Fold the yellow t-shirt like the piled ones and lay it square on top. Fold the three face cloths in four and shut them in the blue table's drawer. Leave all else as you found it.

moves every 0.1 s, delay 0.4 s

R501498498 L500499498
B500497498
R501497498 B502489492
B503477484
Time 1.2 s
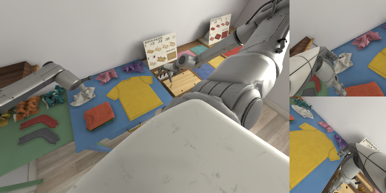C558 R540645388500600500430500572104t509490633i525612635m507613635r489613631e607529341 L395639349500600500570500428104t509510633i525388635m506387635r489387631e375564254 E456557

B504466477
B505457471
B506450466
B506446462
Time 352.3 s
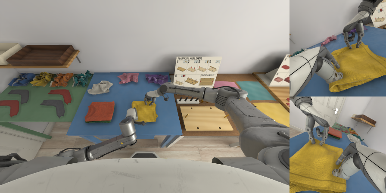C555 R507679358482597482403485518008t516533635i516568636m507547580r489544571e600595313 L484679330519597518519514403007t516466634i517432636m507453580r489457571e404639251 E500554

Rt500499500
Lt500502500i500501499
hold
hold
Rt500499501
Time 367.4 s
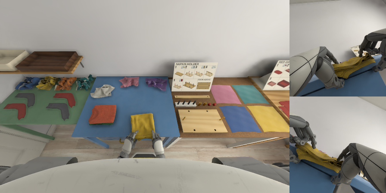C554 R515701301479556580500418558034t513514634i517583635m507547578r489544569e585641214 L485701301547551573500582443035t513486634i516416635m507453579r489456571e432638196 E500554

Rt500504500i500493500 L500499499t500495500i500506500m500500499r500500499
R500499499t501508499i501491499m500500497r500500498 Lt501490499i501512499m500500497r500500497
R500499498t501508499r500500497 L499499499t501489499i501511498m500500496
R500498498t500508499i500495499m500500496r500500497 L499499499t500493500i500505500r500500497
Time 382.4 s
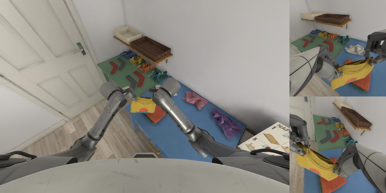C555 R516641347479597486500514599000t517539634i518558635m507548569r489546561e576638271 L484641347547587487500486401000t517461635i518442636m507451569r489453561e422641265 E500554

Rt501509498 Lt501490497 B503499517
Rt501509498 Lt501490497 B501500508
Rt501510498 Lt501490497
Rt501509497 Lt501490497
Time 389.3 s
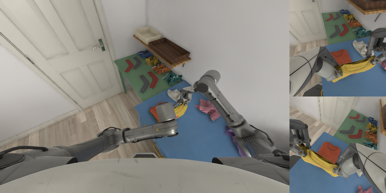C555 R568645339502591458450537578000t517539635i518558636m507548569r489546561e619618269 L541648322558582497550462422000t517460635i518442636m507451569r489453561e451637277 E500554

R491510511498499498500t501510497 L492510510498499499500t501490497
R492509511498499498500t501510497i502490497 L492510510498499498500t501490497
R491510511498499498500t501510497i502491497 L491509510498499498500t501490497
R491510511498499498500t501511497i502490497 L492509510498499498500t501490497
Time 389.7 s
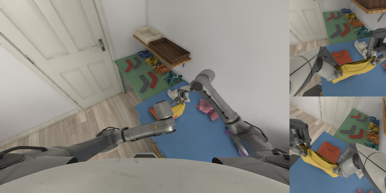C555 R565648344504590456449539576000t517539635i518558636m507548569r489546561e617618273 L539651326558581498552461424000t517460635i518442636m507451569r489453561e449637277 E500554

R491510511498499498500t501510497i501491497 L492510511497499498500t501490497e491498505
R491510511498499498500t501510497 L491510510497499498500t501490497e486495512
R491510511498500498500t501510497 L491509511498499498500t501489497i501510497e483493516
R491510511498500498500t501510497 L491509511498499498500t501490497i501509497e486495511
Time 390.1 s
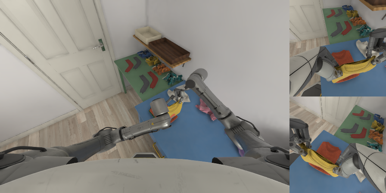C555 R562652349508588453448544574000t517539635i518558636m507548569r489546561e613618279 L536655330560580496552457426000t517460635i518442636m507451569r489453561e446638277 E500554

R491509511498499498500t501510497 L491509510497499498500t501490497e491497506
R492509511498499498500t501511497i502490497 L492509510497500497500t501489497
R491510511498500498500t501510497i501491497 L492509510497500497500t501489497
R491511510498500498500t501510497 L492510510497499498500t501489497
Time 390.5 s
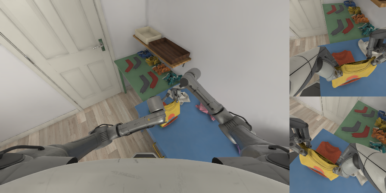C555 R559657354510586450449548572000t517539635i518558636m507548569r489546561e608618285 L533660335562578493551453428000t517460635i518442636m507451569r489453561e440636281 E500554

R492511510498499498500t501512497i501490497 L492511510498499498500t501490497
R492512510498499498500t501511497i501491497 L492511509498499498500t501490497
R492511510498499497500t501511497 L492511509498499498500t501490497
R492512509498500498500t502514496i502489496 L492511509498499498500t501490497
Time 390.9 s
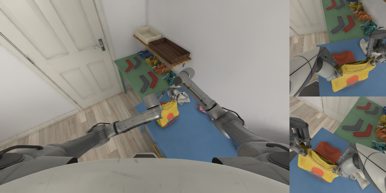C555 R556662359513583446450552569000t516538635i518557636m507548569r489546561e603617291 L530664340565575490550448431000t517460635i518442636m507451569r489453561e437636282 E500554

R493512509498500498500t502515495i503487495m500500499 L492512508498500498500t501490497
R493513508498499498500t502512497i502490497 L493512508497500498500t501490497
R493513508499499498500t502513496i502489496r500501499 L494512508t501490497
R494514508499500498500t502515495i501487495 L494512507498499498500t501490497
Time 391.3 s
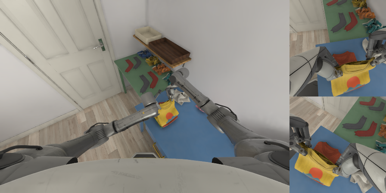C555 R553667363516581443451557566000t516538635i518557636m507548569r489546561e597616296 L527669344567573488549444433000t517460635i518442636m507451569r489453561e435636282 E500554

R494514508498500498500t502513496i501488496 L494513506498499498500t501490497
R494513507498499498500t502515495i502486495 L494513506498499498500t501490497e497497505
R494514506498499498500t502517494i503485494 L494513507498499498500t501490497
R495515506t502519494i503483494 L494514507498500498500t501489497i502510497
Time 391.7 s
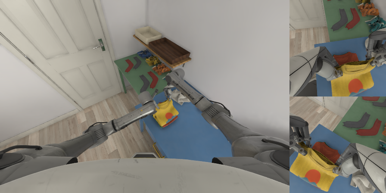C555 R551673367519578441452560564000t516539635i519557636m507548568r489547561e591615301 L525675348569571486548441436000t517460635i518442636m507451569r489453561e434635282 E500554

R495515506499500498500t502517494i501485494 L495514506498500499500t501490497
R495515505499500498500t502518494i500483493 L495513505498500499500t501490497
R495515504499500498500t503522493i501482493 L495514504498499499500t501489497
R496515504499500499500t503525492i504481492 L495514504498499498500t501489497
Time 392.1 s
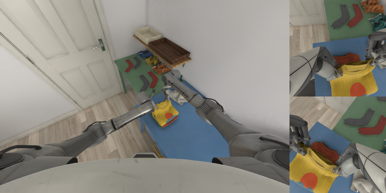C555 R549680370521575438453564561000t517539635i520557636m507548568r489547560e584613306 L523681351571568484547437438000t517460635i518442636m507451569r489453561e433635283 E500554

R496515504499499499500t503524492 L497514504t501489497
R496515503499499498500t503524492 L497513503499500499500t501489497
R498509502t503524492 L498508501499500499500t501488497
R500502499500500499500t503524492 Lt501488497
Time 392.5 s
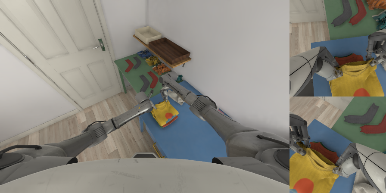C555 R547687373523573436455566559000t516538635i518556636m507548568r489547560e576612310 L521687353572566482546434441000t517461635i518442636m507451569r489453561e433635283 E500554

R500498498t502521493i503482493 L500499499t501488497
Rt502516495i502487495 Lt501488496
Rt502514496i502489496 Lt501488496i501511496
Rt502514496 Lt501488496
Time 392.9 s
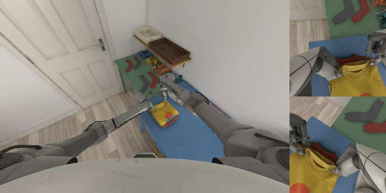C555 R546692374525571434455568558000t516539636i518556636m507548568r489547560e566608314 L521692355574565481545432442000t517460635i518442636m507451569r489453561e434635283 E500554

Rt502514496m500500501r500499501 Lt501488496
R500498497t502514496 Lt502488497
R500497496t502513496 Lt502488497
R500497496t502513496 Lt502488497
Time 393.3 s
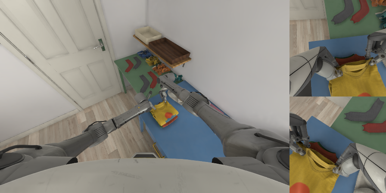C555 R546692375525571434456568558000t517539636i518557636m507548568r489547560e566608314 L521692355574565481545432442000t517460635i518442636m507451569r489453561e434635283 E500554

Rt502513496 Lt502488497
Rt502513496 Lt502488496
Rt502513496 Lt501488496
Rt502513496 Lt501489496
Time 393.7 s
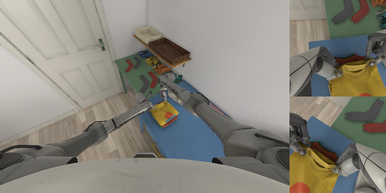C555 R546692374525571434456568558000t517539635i518558636m507548569r489546561e567609314 L521692355574565481545432442000t517460635i518442636m507451569r489453561e434635283 E500554

Rt502513496 Lt501489497
R498501496t501512497i501490497m500500502r500500501 L499501498t501490497i501509497m500501502r500501502
R497503495501501501500t501509498i500494498m499499506r500498505 L497503496t501493498i501505498m500501505r500502505
R497502495t500502499i499501499m499501508r500500507 L497503496501501501500t500499499i500498499m500501509r500501506
R499500496501501501500t501504499i500502500m500500507r500499506 L498500497t501497499i500499499m500502509r500503508
R500498497t501504498i500504499m500500506r500499506 L499498498501500501500t500500499i500498499m499500506r500501506
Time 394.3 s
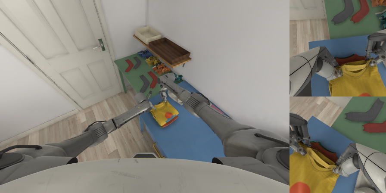C555 R546692374525571434456568558000t517539635i518558636m507548569r489546561e567609314 L521692355574565481545432442000t517460635i518442636m507451569r489453561e434635283 E500554

R501497498501500501500t501507498m500499504 Lt500499499r500501504
R501496499502500501500t501505498i500503498 L500497499501500501500t500503499i500496499m500499501
R501496498t501504498i500502498 L500496499502500501500i500498500
R498496501502500502500t500499499i499504498 L497496502503500502500t499506500i499494500
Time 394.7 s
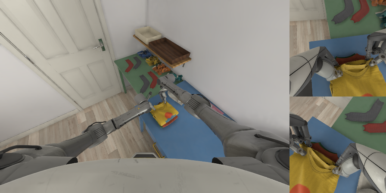C555 R545693373523573435455567559000t516537636i518557636m507548577r489545568e568611312 L520693354573566481545433441000t517460635i517439636m507454578r489456569e433635283 E500554

R494496506504500504500t500498499 L493497506504500503500t499504500i499497500
R490496510506500504500t499493500i499506499 L491497510505500504500t499505500i499495500
R489496512506500504500t499492500i499506500 L490497513506500504500t500502500i500498500
R490493510506500505500t498491501i499506502 L491493511507500505500t499504500i499496500
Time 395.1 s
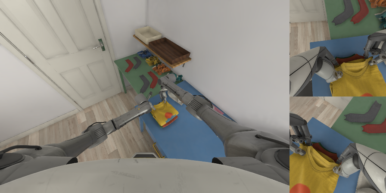C555 R545692373522574437455565560000t517542634i517564635m507548580r489544571e571612311 L520692354572567482546435440002t516462634i517436635m507453580r489456571e433635282 E500554

R493488507508500506500 L493488508508500506500t500502500i500498500e496497506
R497484503509500507500t499494500i500504501 L496484504509500506500t499505500i499495500e496497505
R499481501508500506500t500498500i500500501 L498481502508500506500t500502500i500498500
R499480499507500506500t499497500i500502500 L500480500508500506500t500504500i500496500
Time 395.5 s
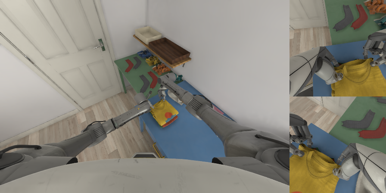C555 R541691378517580442451558565008t516534634i516570634m507548580r489544571e571611311 L516691359568572488550442435009t516467634i517432635m507453580r489456571e432634283 E500554

R500479498507500506500 L500480499508500505500
R501480497508500506500 L501480497508500505500
R503480495508501506500 L503480496508500506500
R504480494507500506500 L505480495507500506500
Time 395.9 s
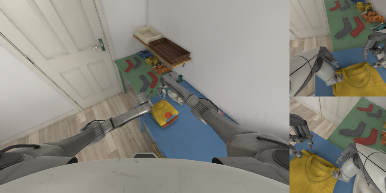C555 R540684381510587453446545571016t515528634i516573636m507548580r489544571e578614307 L514685362561579497554455429015t515471634i516428635m507453580r489456571e430634285 E500554

R505480493507500506500 L506481495507500506500e505497506
R504487495505500504500 L505487496505500504500
R501495496502500502500 L502494498
hold
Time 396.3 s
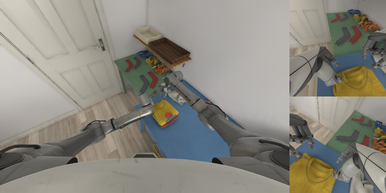C555 R540676380502593463443531576018t515527634i516574635m507547580r489544571e587618300 L515677361554584506557469424018t515473634i517426635m507453580r489456571e431634284 E500554

hold
hold
hold
B500501499
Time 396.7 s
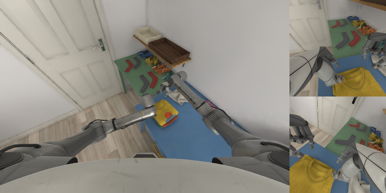C555 R541672379497595469442524578018t515527634i516574635m507547580r489544571e592620295 L516672361550586511559476423018t515473634i517426635m507453580r489456571e432633286 E500554

B502503493
B504507484
R499499500 B507512473
B510517462
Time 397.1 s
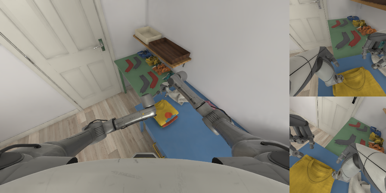C555 R541672379497595469442524578018t515527634i516574635m507547580r489544571e592620295 L516672360550586511559476423018t515473634i517426635m507453580r489456571e432633286 E500554

L498499499 B513522453
B515526445
B518529437
B520531430
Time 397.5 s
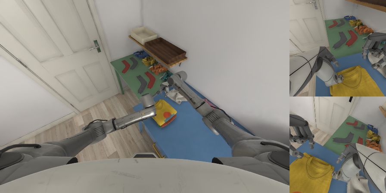C555 R541672379497595469442524578018t515527634i516574635m507547580r489544571e591620296 L516672361550586511559476423018t515473634i517426635m507453580r489456571e432633285 E500554

B521533425
B522534422
B523535419
B523536418
